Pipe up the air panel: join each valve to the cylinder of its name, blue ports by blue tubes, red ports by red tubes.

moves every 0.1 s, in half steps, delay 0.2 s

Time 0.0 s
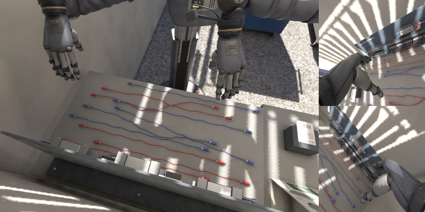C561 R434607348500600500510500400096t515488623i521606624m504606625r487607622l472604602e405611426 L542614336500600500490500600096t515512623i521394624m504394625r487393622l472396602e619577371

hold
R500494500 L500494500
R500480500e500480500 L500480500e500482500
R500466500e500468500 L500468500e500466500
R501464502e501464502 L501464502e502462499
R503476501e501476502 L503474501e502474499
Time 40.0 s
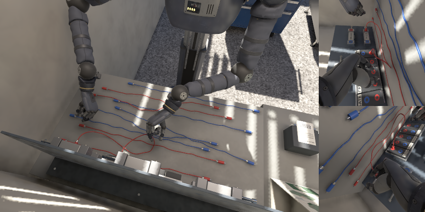C561 R406688340429555457567538437011t515528625i515565626m506544574r490541566l478539559e409617445 L498690314508566425597511520011t515471625i515435625m507457574r490460566l479461560e590662385

R494508527486536494500 L569506506503466495500
R494508529486534494500 L568506504501466496500
R494508529488534495500 L570506503501466496500e509506529
R492508528488534495500 L570504503501466496500e519502507
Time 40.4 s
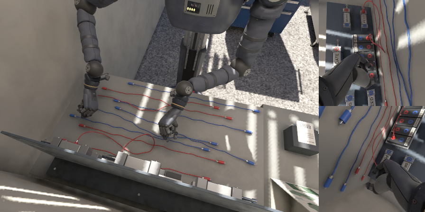C561 R404690346422555471550528418011t515528625i515565626m506544574r490541566l478539560e414625451 L514691315529567431589508545011t515471625i515435625m507457574r490460566l479461560e592665396

R491508526487534493500 L572506503503466495500e520500502
R494506527487534493500 L571506501503464497500e516500503
R494506527487534493500 L572506503503464495500e520498496
R492508528488534495500 L572504503501466496500e516498499
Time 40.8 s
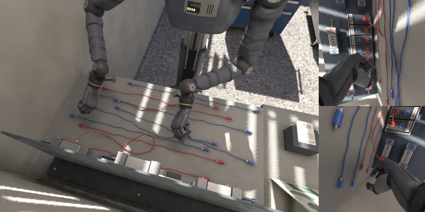C561 R403691352419557484531519407011t515528625i515565626m506544574r490541566l478539560e418631455 L528692316545567441577505564011t515471625i515435625m507457574r490460566l479461560e596665397

R492508528488534495500 L571504501501466496500e509500510
R493508530487532493500 L573506500503466495500e510500505
R492506528487532493500 L571508501503466497500e517498488
R493510525490532495500 L565510501501468497500e517498488
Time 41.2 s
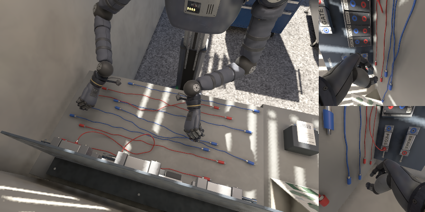C561 R401693359420560499507509401011t515528625i515565626m506544574r490541566l478539560e426638459 L545693317560566455558502581011t515471625i515435625m507457574r490460566l479461560e599665398

R494518521491528497500 L555520502501474496500
R495530516493520498500 L542530499501480496500
R497540509496512499500 L521538502
R499536504 L507534502500496500500
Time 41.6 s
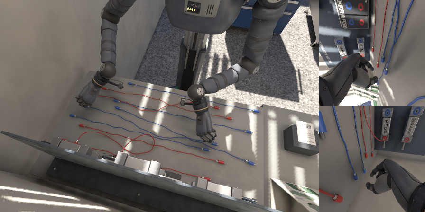C561 R399697365424564512485500401011t515528625i515565626m506544574r490541566l478539560e435646461 L559698318571564471538500593011t515471625i515435625m507457574r490460566l479461560e602665397

R500520500
L499504498
hold
hold
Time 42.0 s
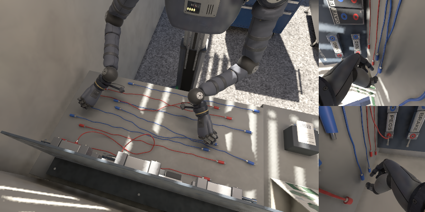C561 R399702365424564513483500402011t515528625i515565626m506544574r490541566l478539560e438648460 L560702318571564472536500593011t515471625i515435625m507457574r490460566l479461560e602665398

hold
R502518499499498498500 L501516496502502499500
R503536497501498497500 L501534491502504499500
R503538497e507508489 L502538493
R503528497 L501530497500502500500
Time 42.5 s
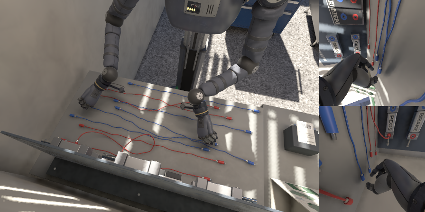C561 R399703365425564513483500401011t515528625i515565626m506544574r490541566l478539560e438649460 L560703318571564472537500593011t515471625i515435625m507457574r490460566l479461560e602665398

R502516499 L500516500
hold
hold
hold
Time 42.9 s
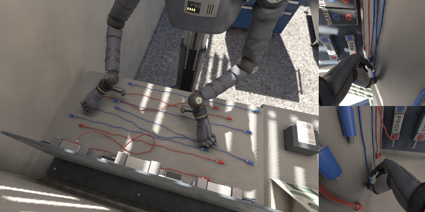C561 R400710365425565513484500401011t515528625i515565626m506544574r490541566l478539560e440650458 L560709316571564471538499592011t515471625i515435625m507457574r490460566l479461560e601665397

Rt501500500i500499500
hold
Lt501500499
hold
Rt501505500i501494500 Lt500495500i500504501
Lt500496500i500504500
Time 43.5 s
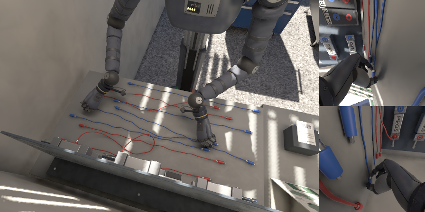C561 R400710365425565513484500401011t514529624i515565626m506544574r490541566l478539560e440650458 L560709316571564471538500592011t515471624i515435625m507457574r490460566l479461560e601665397

Rt500506500i501493500 Li501506500
Rt500505500i501492500 Lt500496500i501508499
Rt500505500i501491499
Rt500504499i501493498 Lt500497500i501508499
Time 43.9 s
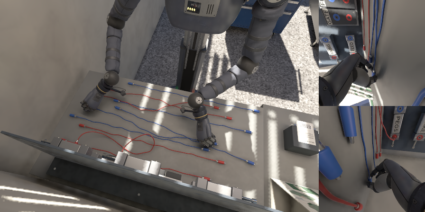C561 R400709365425565512484500401004t515534625i515561627m506544574r490541566l478539560e440650458 L560709316571564471538500592006t515468624i515438626m507456574r490460566l479461560e601665397

Rt501511496i502487495m500500498r500500498l501501498 Lt500498499i501507498
Rt502517493i503482492m500500497r500500497 Lt501491497i502513496m500500498r500499498l500500498
Rt503518493i504481492m500500497l501500497 Lt502485495i503518493m500500497r500500497l501500497
Rt503518493i504480492m500500497r500500497l500500497 Lt502483494i503518493m500500497r500500497
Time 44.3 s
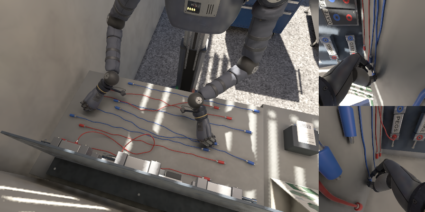C561 R400709365425565512484500401001t515535624i516558626m506544573r490541564l479540558e440650458 L560709316571564471538500592002t515466624i516441626m507456574r490460565l479461559e601665397

Rt502518494m500500497 Lt502483494i504519493m500500497r500500497l501499497
Rm500500497r499500497l500500498 Lm500500497r500500497
Rt503517494m500500497r499500497l501501498 Lm500500497r500500497l500500498
Lm500500497r500500497l500500498
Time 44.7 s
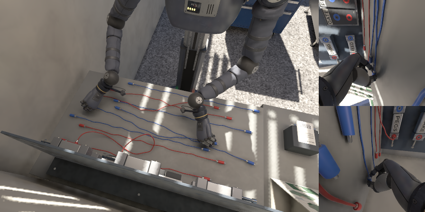C561 R400709365424564512484499401000t514536624i519558626m506544569r490541561l479540555e440650458 L561709316571564471538500592001t515465624i518442626m507456569r490460561l479460555e601665397

Rt505517494m500500497r500501497l500501498
R501506502 L499506503t504484494i500518492m500500497r500499497l500499498
R501488502501496497500m500500497l500501498 L499490503503504501500
R501466502499490498500 L499468503503508501500m500500497l500499498
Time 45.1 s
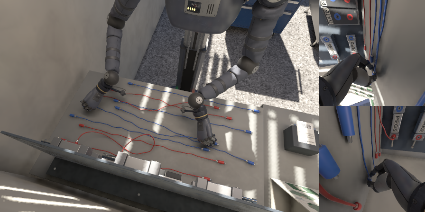C561 R400709365424564512483499401000t514536624i519558626m506544566r490541558l479541553e440650458 L561709316571564470538501593001t514465624i519442626m507456567r490460559l479460553e601665397

R501450497497482497500t505515495i499483493m500501498r500501499l500501499 L492450502501518502500t504488497i501512496m500499498r499499499
R508452493494474495500t505510497i498488496 L480450504499526504500t503492498i501507498l500499499
R517466482494468495500t505508498i499490497r500502499 L456460501499532504500t502491498r500498499
R524480469494466495500t502509497i501491497 L430474499499534504500e500496479
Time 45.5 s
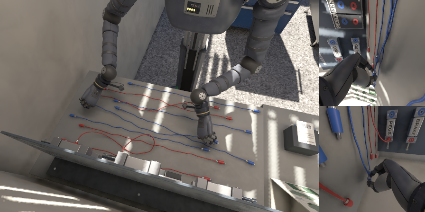C561 R400702364425566504493499400001t515535624i517558626m506545563r490542556l478542551e435646462 L559702316567565464547500588002t516466624i516443626m507456563r490459557l478459551e605665398

R528488462494464495500m500500501r500501500 L415480497499534503500r500499500e486498475
R528492462494464495500t499510497 L413482496499534504500e481498474
R528490464494464495500 L413482498499534504500e480496475
R531490465492466494500 L416482499499534504500t500490497i501509497e479496473
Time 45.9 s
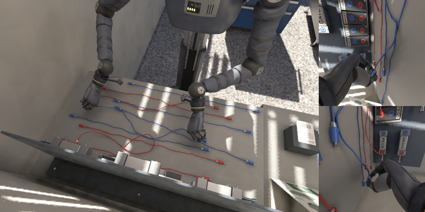C561 R406697357429568482519494402002t518534624i516558626m506545563r490543556l478542551e428638464 L543696316554566449567502574003t517466625i516442626m507455563r490457556l478458551e606664394

R530490463492466494500 L414482500499534504500t500491497i501508497e478494471
R530490463494466495500 L415482497499534504500t500490497i501509497
R528490462494464495500i501489497 L415482497500534506500t500491497i501508497
R528492462494464494500i501490497 L415482497500534506500t501489497i502510497
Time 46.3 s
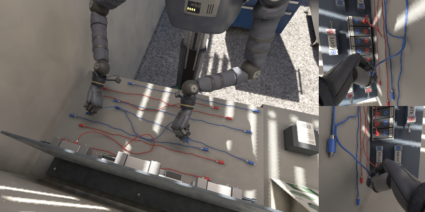C561 R414695347440569459546488412002t517534624i516558626m506545563r490543556l478542551e421632460 L522691315535567435585505552003t516466624i516442626m507455563r490457556l478458551e600662387

R528490462494464494500i502489497 L415480497497534505500t501488496i502512496
R528490464494466495500 L417482497497536505500t501486496i502513496
R528490462494466495500t500510497 L417482497499536504500t501485495i502515495
R528490462494466494500i501490497 L417482495499534504500t502483494i503517494
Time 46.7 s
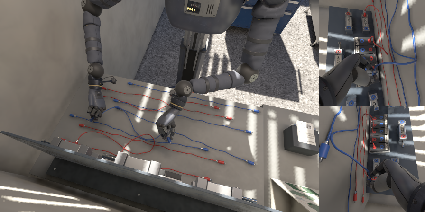C561 R419693339454569444565483426002t517534624i516558626m506545563r490543556l478542551e417628455 L504688314518567428594508532002t516466624i516442626m507455563r490457556l478458551e595661381

R525490461494464494500 L415482495500534506500t502482494i503518493r500500499
R526492463494464495500 L415482495502534506500i503517493
R525490461494466495500t500511497i502488496m500500499 L417482495499534504500
R527490460494466494500t500510498i502490497 L419482494499534504500
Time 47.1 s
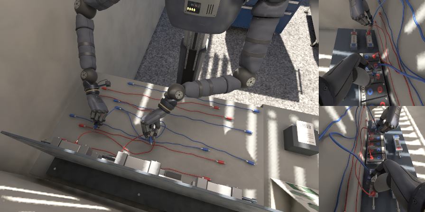C561 R427691329475567430582477448002t517534624i516558626m506545564r490543556l478542551e412624443 L483683313494567426599512503002t516466624i516443626m507455563r490457556l478458551e586655369

R527492458494466494500 L417486490499534504500
R525496452494468495500t500510497m500500501 L421490481499532504500
R514508443497474497500 L434502468501524504500e450430440
R503518436497482497500 L453514456501516504500e452428446
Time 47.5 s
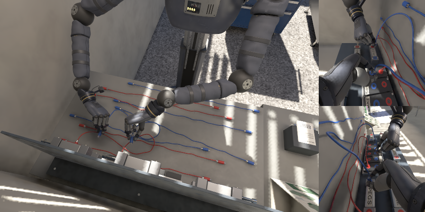C561 R433689320496564423591471471002t516534625i516558626m506545563r490543556l478542551e413625430 L464680311475566429597514479002t516466624i516443626m507455563r490457556l478458551e576644357

R497520444499490498500 L472518452501508502500
R495518458500496500500 L487516460
R497510478 L495508478500502500500t501485495i503514495
Lt500490497i501509497
